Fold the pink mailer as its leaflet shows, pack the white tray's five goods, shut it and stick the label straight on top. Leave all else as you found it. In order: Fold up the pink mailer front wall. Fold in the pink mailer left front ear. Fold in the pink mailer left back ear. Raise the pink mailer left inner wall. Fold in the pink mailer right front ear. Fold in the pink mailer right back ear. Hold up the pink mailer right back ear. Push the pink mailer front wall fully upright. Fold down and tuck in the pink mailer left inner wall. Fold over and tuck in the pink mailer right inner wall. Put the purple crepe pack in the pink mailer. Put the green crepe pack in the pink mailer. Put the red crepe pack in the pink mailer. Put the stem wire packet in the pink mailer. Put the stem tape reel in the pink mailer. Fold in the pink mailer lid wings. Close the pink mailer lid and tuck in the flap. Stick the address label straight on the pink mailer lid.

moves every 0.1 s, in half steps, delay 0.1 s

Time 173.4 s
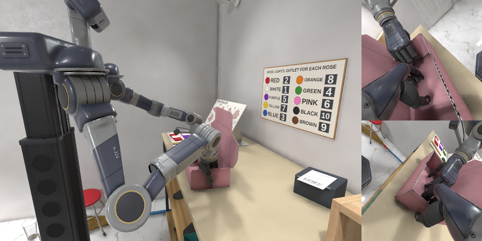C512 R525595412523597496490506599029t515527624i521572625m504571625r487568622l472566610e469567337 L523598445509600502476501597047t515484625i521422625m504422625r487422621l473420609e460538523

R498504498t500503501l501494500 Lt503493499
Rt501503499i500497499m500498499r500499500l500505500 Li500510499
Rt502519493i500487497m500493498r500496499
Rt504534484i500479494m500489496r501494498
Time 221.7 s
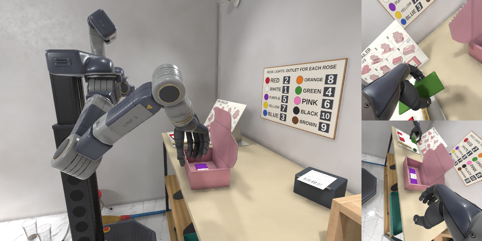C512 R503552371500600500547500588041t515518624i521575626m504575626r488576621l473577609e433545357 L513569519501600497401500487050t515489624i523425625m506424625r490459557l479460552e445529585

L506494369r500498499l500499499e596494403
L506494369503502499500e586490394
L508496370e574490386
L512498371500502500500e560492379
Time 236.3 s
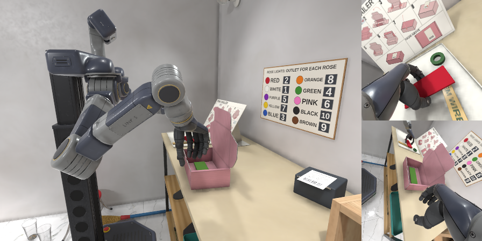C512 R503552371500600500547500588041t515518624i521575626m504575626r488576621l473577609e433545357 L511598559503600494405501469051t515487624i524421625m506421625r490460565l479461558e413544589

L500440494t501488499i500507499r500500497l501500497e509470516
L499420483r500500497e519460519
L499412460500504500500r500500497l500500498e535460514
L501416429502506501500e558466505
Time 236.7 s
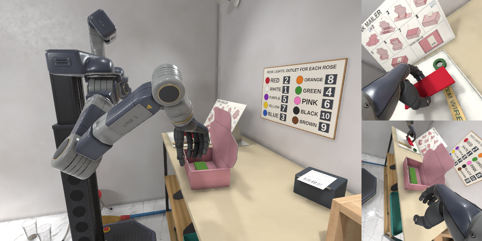C512 R503552371500600500547500588041t515518624i521575626m504575626r488576621l473577609e433545357 L511589558504600494405501469050t515487624i524422626m507422625r490460561l479461555e415538592

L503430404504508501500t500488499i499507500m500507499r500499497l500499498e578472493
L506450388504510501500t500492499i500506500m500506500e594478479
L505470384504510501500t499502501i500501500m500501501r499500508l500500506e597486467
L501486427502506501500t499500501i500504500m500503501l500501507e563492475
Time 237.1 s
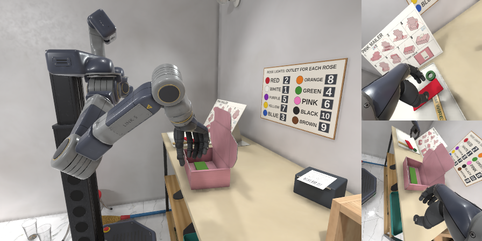C512 R503552371500600500547500588041t515518624i521575626m504575626r488576621l473577609e433545357 L512571538503600495403502475028t516473623i523431625m507430624r491459558l479460552e430532591

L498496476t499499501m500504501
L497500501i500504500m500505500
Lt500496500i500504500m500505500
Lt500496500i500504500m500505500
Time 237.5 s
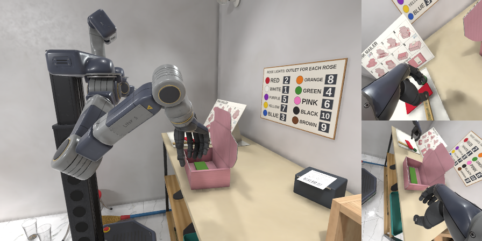C512 R503553371500600500547500588041t515518624i521575626m504575626r488576621l473577609e433545357 L512570528502600496403501477023t515473624i523434625m506434625r490460566l479461559e439531587

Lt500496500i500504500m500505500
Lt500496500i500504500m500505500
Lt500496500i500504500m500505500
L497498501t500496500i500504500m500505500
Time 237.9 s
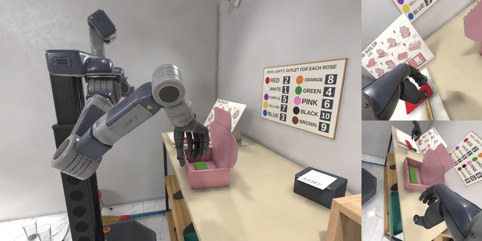C512 R503553371500600500547500588041t515518624i521575626m504575626r488576621l473577609e433545357 L513570528502600496403501477014t515468624i523439625m506440625r490460566l479461559e438531588

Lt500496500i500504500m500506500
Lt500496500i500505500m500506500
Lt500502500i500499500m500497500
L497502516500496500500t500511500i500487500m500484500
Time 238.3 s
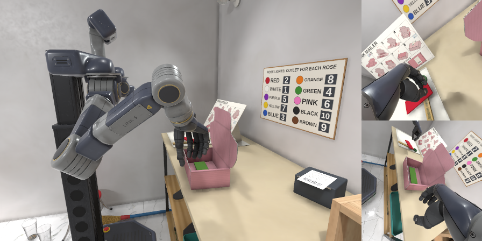C512 R503553371500600500547500588041t515518624i521575626m504575626r488576621l473577609e433545357 L512570528502600496403501477002t515463624i523445625m507448626r490460566l479461559e438531587

L497506533498492499500t500520500i500482500m500480499
L498510550496490499500t500525500i500475500m500477500
L498514563496486499500t500520500i500480500m500480500
L498518569496484501500e454506516
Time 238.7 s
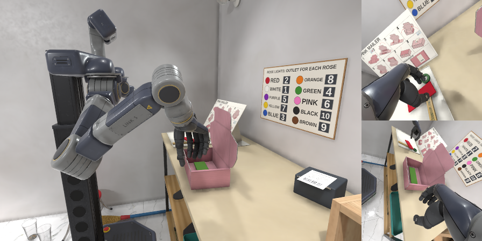C512 R503553371500600500547500588041t515518624i521575626m504575626r488576621l473577609e433545357 L513571534503600495404501473040t515481625i523426626m507427625r490460566l479461559e434533589

L497520571496484501500
L498524563498486499500
L497530552498488499500
L497538535498492499500
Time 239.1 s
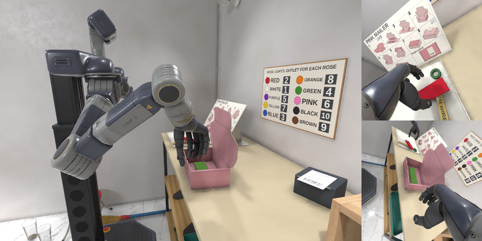C512 R503552371500600500547500588041t515518624i521575626m504575626r488576621l473577609e433545357 L512576549503600492408500462064t515493625i523414625m507414625r490460566l479461559e424535592

L497546520e482518496
L499544510500498500500e491516495
L499538504e496516492
L498522499
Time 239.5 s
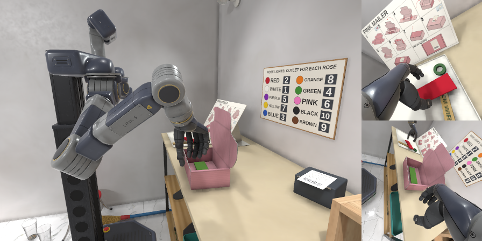C512 R503553371500600500547500588041t515518624i521575626m504575626r488576621l473577609e433545357 L512584554504600492409500458064t515493625i523414625m507414625r490460566l479461559e420539591

hold
hold
L499512502501502498500
L501524503501504496500
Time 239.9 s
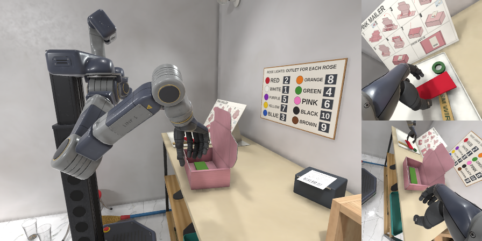C512 R503552371500600500547500588041t515518624i521575626m504575626r488576621l473577609e433545357 L512588554504600492409500458064t515493625i523414625m507414625r490460566l479461559e419540590

L499532504501504498500
L499534502501504498500
L499530502
L497522501
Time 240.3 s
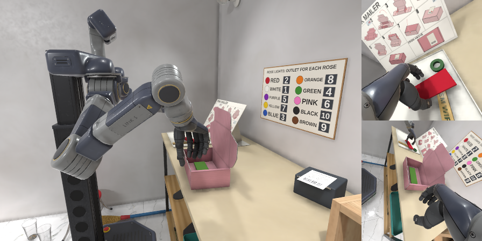C512 R503552371500600500547500588041t515518624i521575626m504575626r488576621l473577609e433545357 L513595555505600492408501461064t515493625i523414625m507414625r490460566l479461559e417544589

L498512499e500500500
hold
hold
hold
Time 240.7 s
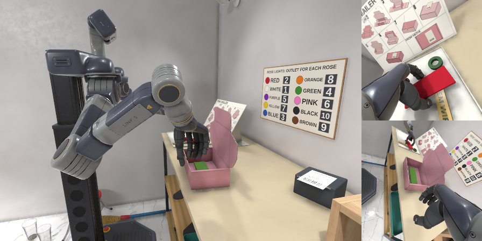C512 R503552371500600500547500588041t515518624i521575626m504575626r488576621l473577609e433545357 L513598555505600492408502461064t515493625i523414625m507414625r490460566l479461559e417544588

Lt500495500i500505500m500505500
hold
Lt500495500i500505500m500505500
Lt500496500i500505500m500505500
Lt500496500i500505500m500505500
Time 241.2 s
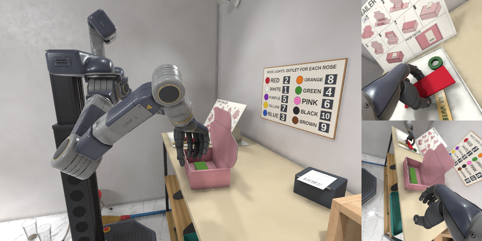C512 R503553371500600500547500588041t515518624i521575626m504575626r488576621l473577609e433545357 L513598555505600492408502461055t515489625i523419625m507419625r490460566l479461559e417544588

Lt500501500i500505500m499500500
Lt500497500i500501500m500501500r500500499
Lt500493499m500502499r500500497l500500498
Lm500503499l501500497
Li500503499m500504499r500500497
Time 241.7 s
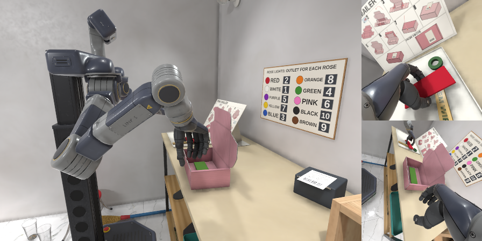C512 R503553371500600500547500588041t515518624i521575626m504575626r488576621l473577609e433545357 L513598555505600492408502461052t515488625i524421626m506421626r490460565l478461559e417544588

Lr500500497l501499497
Li500504500r500500497
Li500503500r500499498
L497490501r500499498l500499498
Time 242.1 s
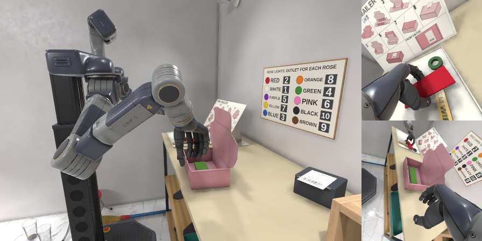C512 R503552371500600500547500588041t515518624i521575626m504575626r488576621l473577609e433545357 L513598555505600492408502461051t515488624i524422625m506421625r490460561l479460555e417544588

L497472501
L499456497
L497444491500502500500
L498438476502504501500e523470512
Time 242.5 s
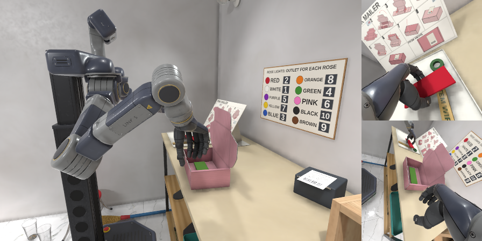C512 R503552371500600500547500588041t515518624i521575626m504575626r488576621l473577609e433545357 L513593554505600492408502461051t515488624i524422625m506421625r490459559l478459553e418543589

L499436453502506501500e542470506
L500440432502508501500e556474498
L500446420504512501500
L501456414504512501500
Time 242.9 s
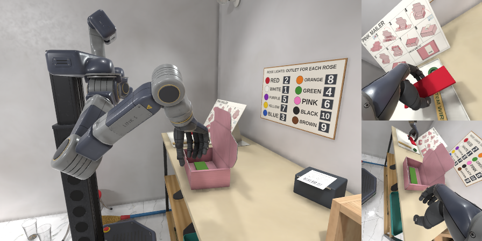C512 R503552371500600500547500588041t515518624i521575626m504575626r488576621l473577609e433545357 L513581547505600493407502464051t515488624i524422625m506421625r490459559l478459553e425537590

L500468407503512503500e577484471
L500478401503514503500t501493500r500499499e582482464
L500486399504514501500e580488455
L500492399504514501500e577496446
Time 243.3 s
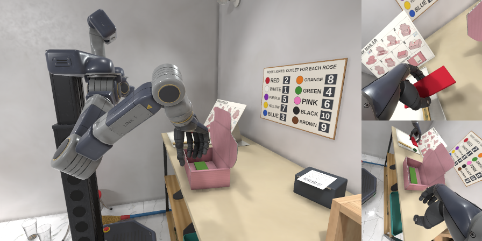C512 R503552371500600500547500588041t515518624i521575626m504575626r488576621l473577609e433545357 L513572525502600496403501474051t515488624i524422625m506421625r490459559l478459553e442533585

L500492399504514501500e575492439
L501494397502512501500e574490432
L503496398502510501500e569488426
L507496399502508501500
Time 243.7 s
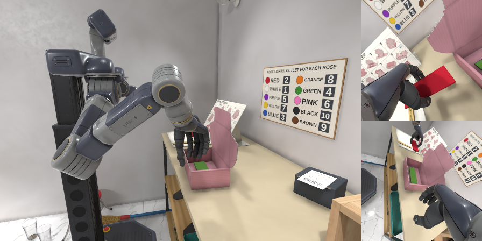C512 R503553371500600500547500588041t515518624i521575626m504575626r488576621l473577609e433545357 L514570502501600499401501484051t516488624i524422625m506421625r490458559l479459553e459531572

L508494399
L508496399500502500500e550492409
L510498400e542490406
L512498401e534490406
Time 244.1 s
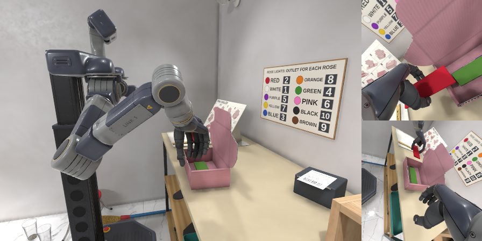C512 R503553371500600500547500588041t515518624i521575626m504575626r488576621l473577609e433545357 L516570480500600500401500488051t516488624i524422625m506421625r490458559l479459553e471529553

L512498401e527486406
L513504403e519488405
L514512408e510494406
L515524417e501502414
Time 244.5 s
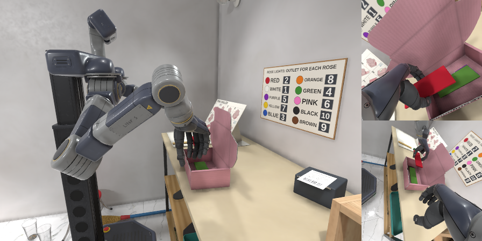C512 R503553371500600500547500588041t515518624i521575626m504575626r488576621l473577609e433545357 L519570460500600500401500488051t516488624i524422625m506421625r490458559l479459553e478527532

L517540430e495508427
L514552452
L508556477
L502558494
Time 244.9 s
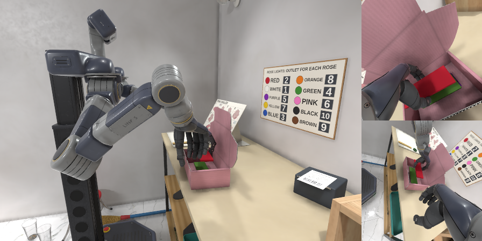C512 R503553371500600500547500588041t515518624i521575626m504575626r488576621l473577609e433545357 L523579442500600500401500488051t516488624i524422625m506421625r490458559l479459553e477528516

L497558501
L497554503
L497542503e494512498
L499526502
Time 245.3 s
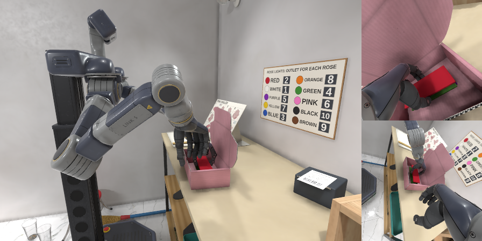C512 R503552371500600500547500588041t515518624i521575626m504575626r488576621l473577609e433545357 L524591441500600500401500488051t516488624i524422625m506421625r490458559l479459553e475534514

L497510501
hold
hold
hold
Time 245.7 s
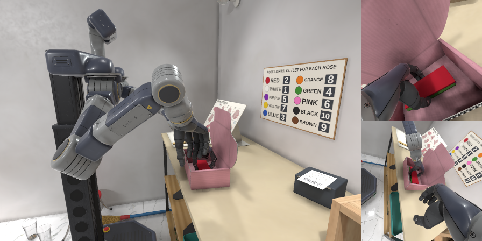C512 R503553371500600500547500588041t515518624i521575626m504575626r488576621l473577609e433545357 L524595441500600500401500488051t516488624i524422625m506421625r490458559l479459553e474535514

Lt500497500i500501500m500502500
Lt499500500i500501500m500501500
Lt500502500i500498500m500498500
Lt500503500i500497500m500497500
Lt500504500i500496500m500496500
Lt500504500i500494500m500495500r500500502l500500501
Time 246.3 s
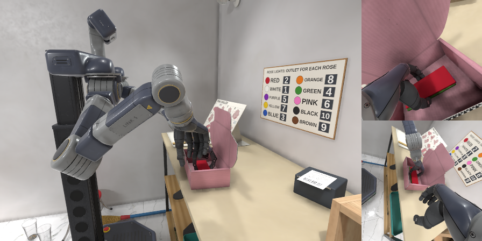C512 R503553371500600500547500588041t515518624i521575626m504575626r488576621l473577609e433545357 L524595441500600500401500488056t516490624i524419625m507419625r490458559l479459553e474535514

Lr500500503l500502503
Lt499500500r500500504
Lt500499500l500500502
L497496501r500500502l501500502
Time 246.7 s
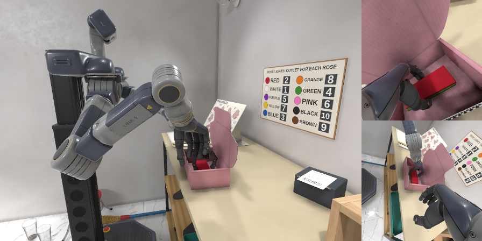C512 R503553371500600500547500588041t515518624i521575626m504575626r488576621l473577609e433545357 L524595441500600500401500488064t515493624i524414625m507415625r490459562l478461556e474535514

L497484501r500500502
L499466502l500500502
L499442502r500500502l500500502
L497420503r500501501
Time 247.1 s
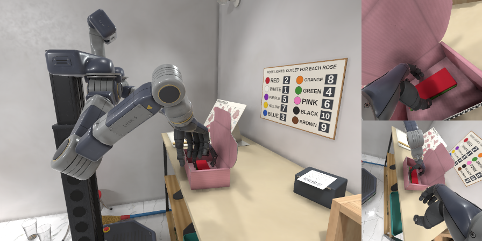C512 R503553371500600500547500588041t515518624i521575626m504575626r488576621l473577609e433545357 L524591441500600500401500488063t515492624i524414625m507414625r490459564l479461558e475534514

L490414518r500501501e515464520
L482422542e514470541
L478438552e509482549
L481458544e506486540
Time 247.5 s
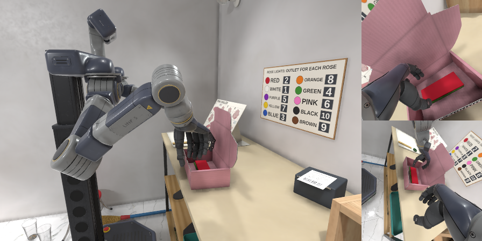C512 R503553371500600500547500588041t515518624i521575626m504575626r488576621l473577609e433545357 L522573447501600500401501488063t515492624i524414625m507414625r490460566l479461559e478527520

L487476527
L494490513
L497498503
hold
